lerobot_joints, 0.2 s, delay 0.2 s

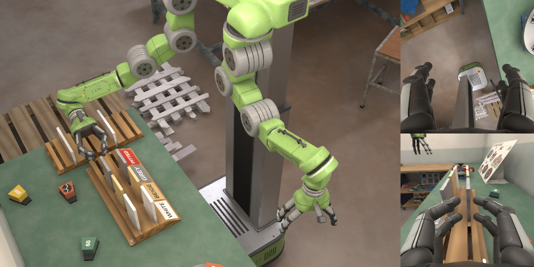R joints 15 1 48 29 117 -126 29, 515 -69 137, 1 97 -24, 100 -1 -1, 22, tips 19 -19 146, 18 19 146, -18 20 146, -18 -18 146. L joints 82 -27 96 46 66 -155 140, 135 578 217, 0 -1 -100, 91 -41 0, 126, tips 18 74 147, 18 -74 147, -18 -74 147, -18 74 147. Torso joints 811. Base. Camera 775 1119 1447, -34 -59 -73, -85 53 -4
{"right_j1.pos": 15.1, "right_j2.pos": 1.1, "right_j3.pos": 48.4, "right_j4.pos": 28.6, "right_j5.pos": 117.2, "right_j6.pos": -125.7, "right_j7.pos": 29.2, "right_grip.pos": 17, "right_thumb_x.pos": 18.9, "right_thumb_y.pos": -19.1, "right_thumb_z.pos": 146.0, "right_index_x.pos": 18.4, "right_index_y.pos": 18.9, "right_index_z.pos": 146.4, "right_middle_x.pos": -18.4, "right_middle_y.pos": 19.7, "right_middle_z.pos": 145.9, "right_ring_x.pos": -18.4, "right_ring_y.pos": -17.6, "right_ring_z.pos": 146.1, "left_j1.pos": 82.1, "left_j2.pos": -27.1, "left_j3.pos": 96.3, "left_j4.pos": 46.0, "left_j5.pos": 66.3, "left_j6.pos": -155.2, "left_j7.pos": 140.2, "left_grip.pos": 100, "left_thumb_x.pos": 18.4, "left_thumb_y.pos": 74.0, "left_thumb_z.pos": 146.6, "left_index_x.pos": 18.4, "left_index_y.pos": -74.1, "left_index_z.pos": 146.5, "left_middle_x.pos": -18.4, "left_middle_y.pos": -74.1, "left_middle_z.pos": 146.5, "left_ring_x.pos": -18.4, "left_ring_y.pos": 74.1, "left_ring_z.pos": 146.5, "t1.pos": 810.9, "forward.pos": 0.0, "left.pos": 0.0, "turn_left.pos": 0.0}

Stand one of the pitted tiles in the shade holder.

{"right_j1.pos": 14.7, "right_j2.pos": -14.4, "right_j3.pos": 68.2, "right_j4.pos": 43.1, "right_j5.pos": 93.8, "right_j6.pos": -133.2, "right_j7.pos": 44.4, "right_grip.pos": 25, "right_thumb_x.pos": 18.9, "right_thumb_y.pos": -23.6, "right_thumb_z.pos": 146.6, "right_index_x.pos": 18.4, "right_index_y.pos": 24.4, "right_index_z.pos": 146.2, "right_middle_x.pos": -18.4, "right_middle_y.pos": 23.3, "right_middle_z.pos": 146.5, "right_ring_x.pos": -18.4, "right_ring_y.pos": -23.8, "right_ring_z.pos": 146.8, "left_j1.pos": 82.1, "left_j2.pos": -27.0, "left_j3.pos": 96.2, "left_j4.pos": 46.0, "left_j5.pos": 66.3, "left_j6.pos": -155.2, "left_j7.pos": 140.2, "left_grip.pos": 100, "left_thumb_x.pos": 18.4, "left_thumb_y.pos": 74.0, "left_thumb_z.pos": 146.6, "left_index_x.pos": 18.4, "left_index_y.pos": -74.1, "left_index_z.pos": 146.5, "left_middle_x.pos": -18.4, "left_middle_y.pos": -74.1, "left_middle_z.pos": 146.5, "left_ring_x.pos": -18.4, "left_ring_y.pos": 74.1, "left_ring_z.pos": 146.5, "t1.pos": 810.9, "forward.pos": 0.0, "left.pos": 0.0, "turn_left.pos": 0.0}
